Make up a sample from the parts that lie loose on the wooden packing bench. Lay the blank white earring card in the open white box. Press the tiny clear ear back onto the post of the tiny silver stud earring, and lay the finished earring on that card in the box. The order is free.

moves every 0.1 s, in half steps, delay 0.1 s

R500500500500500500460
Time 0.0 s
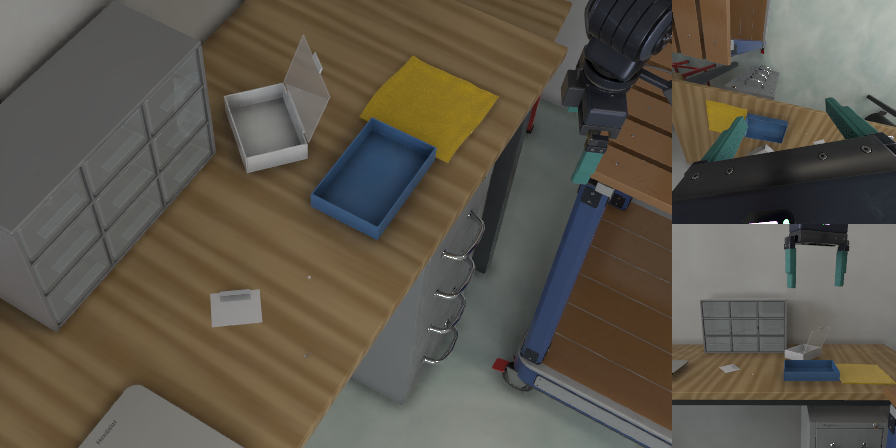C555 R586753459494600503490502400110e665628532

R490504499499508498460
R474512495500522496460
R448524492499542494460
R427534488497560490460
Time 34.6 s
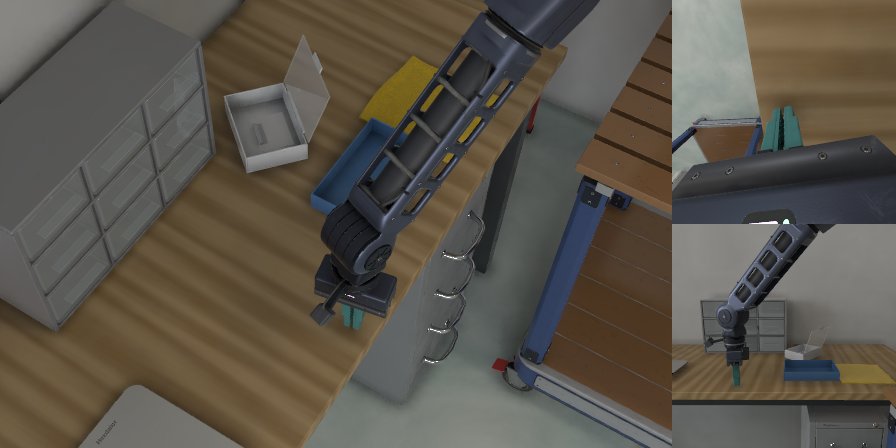C555 R513833436500600500407500537004e588691492

R500512500
R503514501
hold
hold
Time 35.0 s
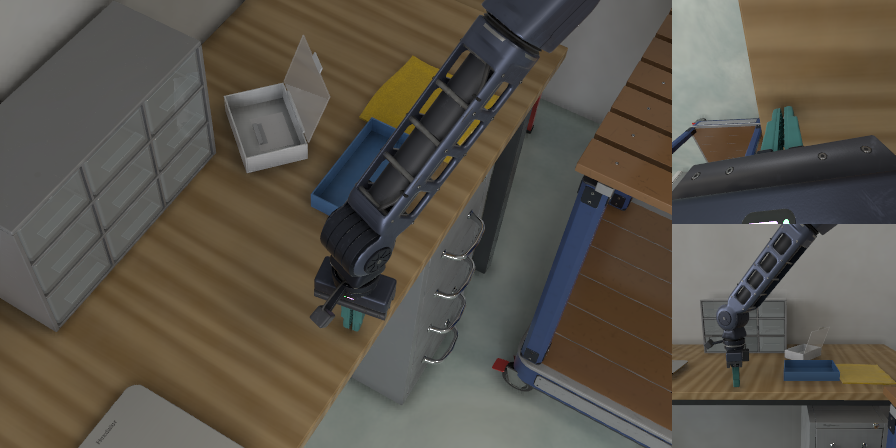C555 R513834436500600500407500537004e588692492

R500504500
hold
hold
R500490500
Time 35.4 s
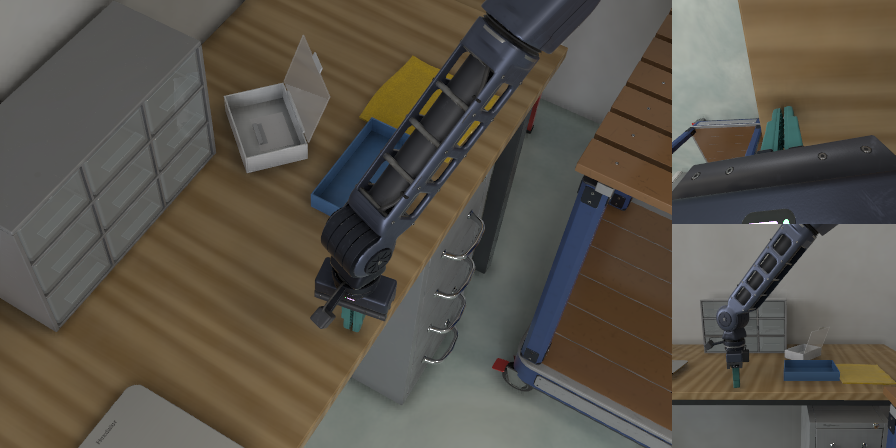C555 R513835436500600500407500537004e588692491

R500476500
R500464500
R501464502
R500474500
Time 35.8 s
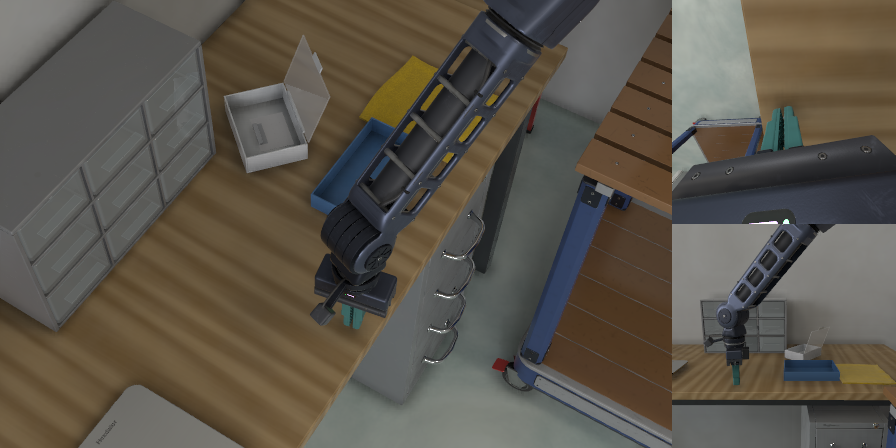C555 R513832436500600500407500537004e589690492

R500486500
hold
hold
R490494522500494500500
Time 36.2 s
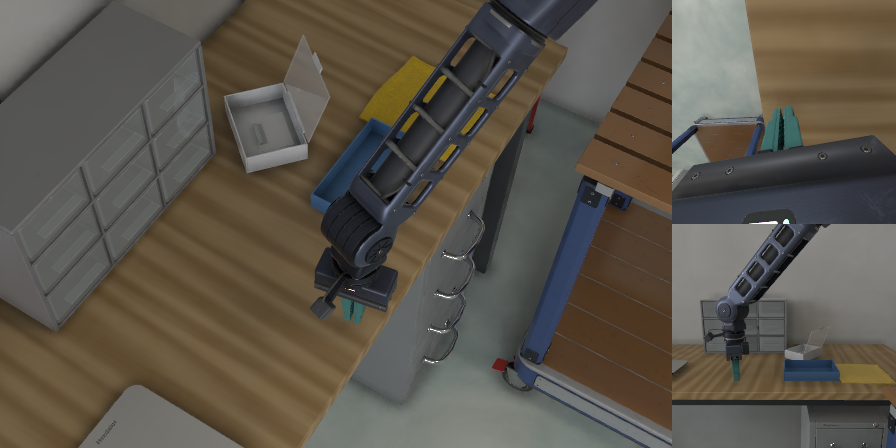C555 R513828436500600500407500537004e590688493

R478486548500488500500
R459476588502480499500e484480554
R449470613502472499500e479478573
R441466631502466499500e474476588
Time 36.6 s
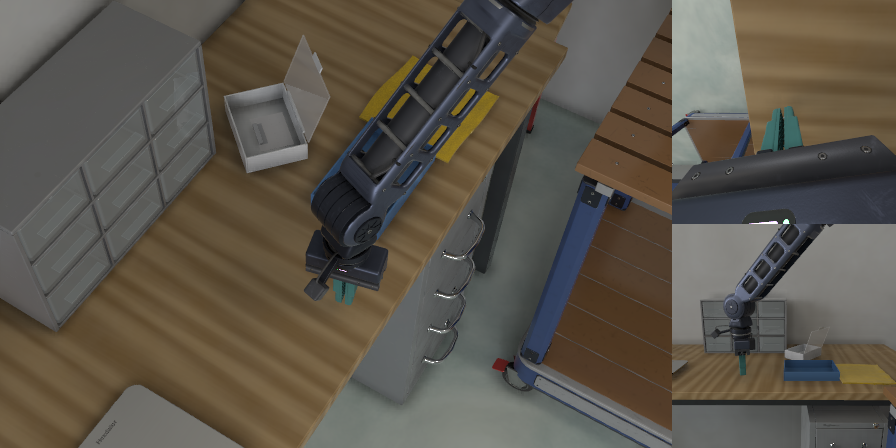C555 R509826445500600500404500529001e588687498

R438466638498464501497e472476601
R439470639494462501500
R441474643488460500500
R444478644483454499500
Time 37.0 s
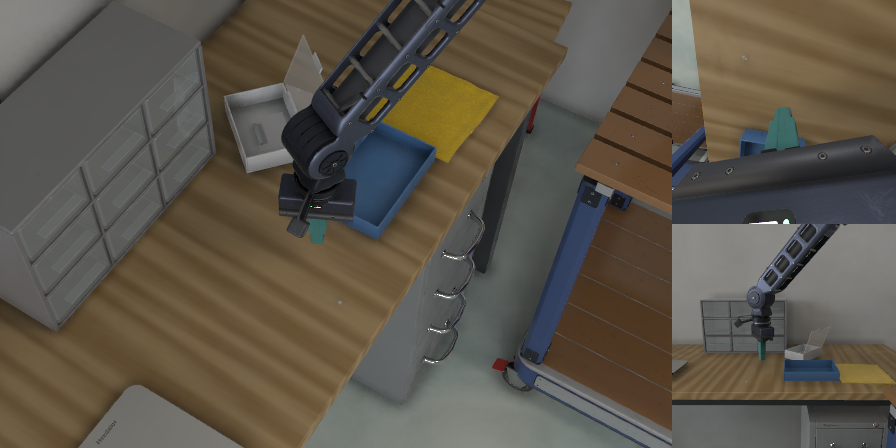C555 R498820469500600499400500507000e584682515

R447482644477452497500e465504662
R452488646469448495500e469514654
R456494644463446492500e469528638
R463502637457444486500e463552639
